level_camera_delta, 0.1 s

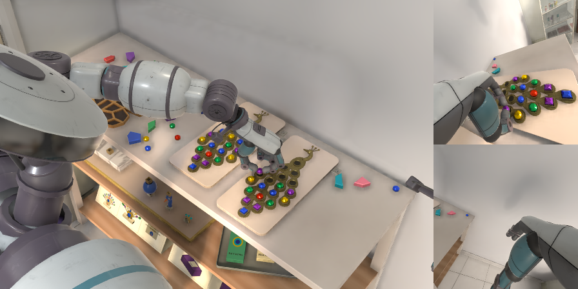R 451 819 581, 0 100 0, 77 0 64, 119, tips 21 -14 152, 30 130 154, 6 130 155. L 111 1055 996, -1 100 0, -100 -1 10, 3, tips 24 -40 134, 27 -71 136, 9 -55 79. Base. Camera 1083, -1 69 72, 100 1 0

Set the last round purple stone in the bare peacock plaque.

R500500500 L500506500500500500497t501490496i502510495m500501500 B500500500
